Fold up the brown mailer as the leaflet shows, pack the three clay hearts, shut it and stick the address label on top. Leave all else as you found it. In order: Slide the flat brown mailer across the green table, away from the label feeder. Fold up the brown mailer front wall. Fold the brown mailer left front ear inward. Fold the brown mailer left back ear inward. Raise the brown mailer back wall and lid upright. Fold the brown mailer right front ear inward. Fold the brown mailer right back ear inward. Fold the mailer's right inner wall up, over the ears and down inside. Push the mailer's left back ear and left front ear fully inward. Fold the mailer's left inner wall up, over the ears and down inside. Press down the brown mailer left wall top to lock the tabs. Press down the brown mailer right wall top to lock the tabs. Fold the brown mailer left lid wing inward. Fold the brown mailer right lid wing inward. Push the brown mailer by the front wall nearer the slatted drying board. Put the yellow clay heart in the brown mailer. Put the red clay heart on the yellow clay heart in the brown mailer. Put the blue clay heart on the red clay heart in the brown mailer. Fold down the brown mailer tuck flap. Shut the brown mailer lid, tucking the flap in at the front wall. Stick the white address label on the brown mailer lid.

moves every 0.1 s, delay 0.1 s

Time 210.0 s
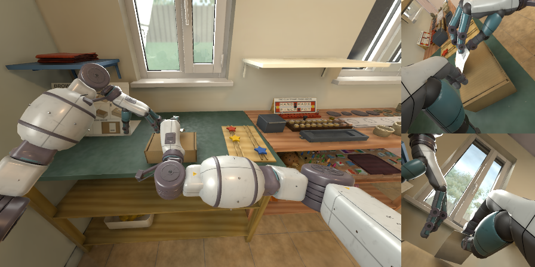C533 R468578371495542591497409542000t521548653i530563655m506567654e587590313 L429582382494599515401496484116t522510653i530374654m506374654e372586286 E497533

R502514493
R501514494
R501515495 L504500501
R501516496e502506496 L524499504
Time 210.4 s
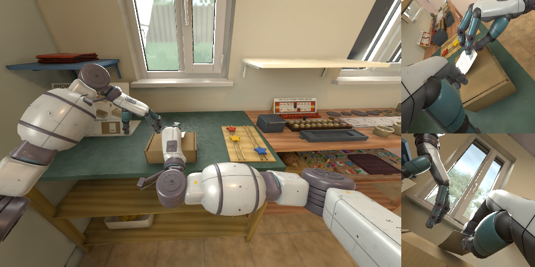C533 R468584369495542591498409542000t521548653i530563655m506567654e587594310 L429582382494599515401496484116t522510653i530374654m506374654e372586287 E497533

R501514497e502504497 L545498507
R501508499e501502499 L552501505
L544507502
R499500500500499500500 L525514496
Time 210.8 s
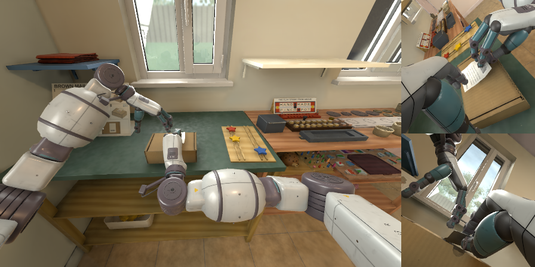C533 R469589368496542591498409542000t521548653i530563655m506567654e587595310 L448583384493599515401496484116t522510653i530374654m506374654e380587293 E497533

L508518493
L498519494500499500500
L498518497500499502500
L498518499499499504500
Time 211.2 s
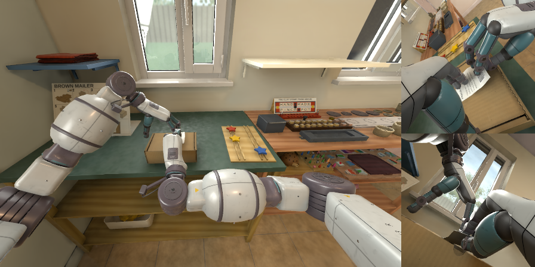C533 R469589368495542591497409542000t521548653i530564655m506565653e588595310 L450589382493599515402496483116t522510653i529373654m506374654e380591291 E497533

L498522500499500506500
R500500500 L498523501498500506500
Li503505502
hold
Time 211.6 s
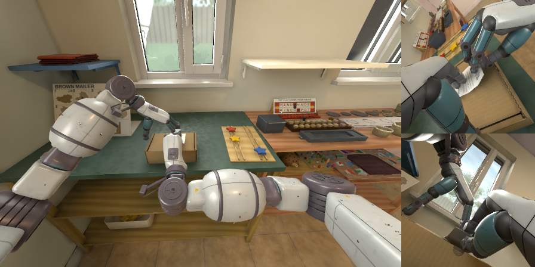C533 R469589368495542591497409542000t522548653i530564655m506565653e588596310 L449590382494599516402497482119t522510653i527370653m505372653e379593290 E497533

Li504507503m501503502
Rt501508498i499493498 L500519502497500509500i505508503
R500497501t500503499i500498499m500499500 Li505508503m501503503
R500494501t500499500i500500499m500501500 Li505509503m500503503
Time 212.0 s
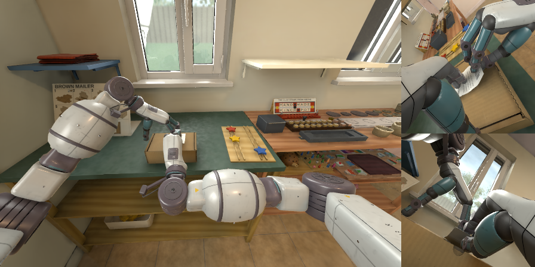C533 R469589368495542591497409542000t522548653i530564655m506565653e588595310 L449590382495598517402498482118t522510653i528371654m506372653e379593290 E497533

R500495502i500501500 L499520501m500503503
Rt499500499i500502500m500502500 Li505509503
Rm500502500 Li506509503
Rt499499499i500504500m500504500
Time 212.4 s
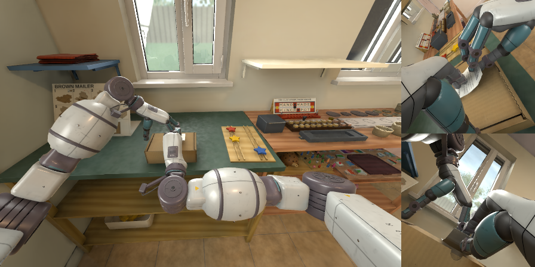C533 R469587368495542591497409542002t522544654i530565655m506566653e588595311 L449590382496598517402499482117t522510653i528372654m506374654e379593290 E497533

Rt499496499i500508500m500507500 Li506509502
Rt499496499i500509500m500507501 L498520501i506509502m499502503
Rt499497499i500506500 Li506510502
R500500499
